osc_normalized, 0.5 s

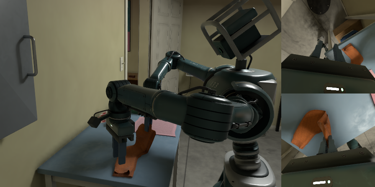R 391 -78 122, 6 0 -100, -47 -88 -3, 6. L 401 322 188, 1 0 -100, 64 -77 1, 36. Base. Camera 189 956 561, 22 -94 -25, -97 -23 2

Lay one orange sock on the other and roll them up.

[0.223, 0.478, 0.004, -0.133, 0.053, 0.505, 0.88, 0.000, 0.000, 0.000, 0.000, 0.000, 0.000, 0.35, 0.000, 0.000, 0.000]
